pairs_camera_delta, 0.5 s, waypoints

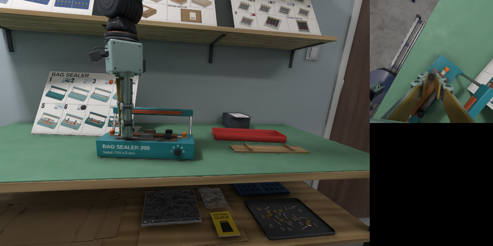R -183 15 535, -4 97 23, -50 -22 84, 22. Base. Camera 237, 4 -97 -23

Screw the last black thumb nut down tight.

position x=+0 y=-1 z=+0 rotation rx=-1.9 ry=+46.0 rz=+10.7 grip=-10 | base forward=+0 left=+0 turn_left=+0.0
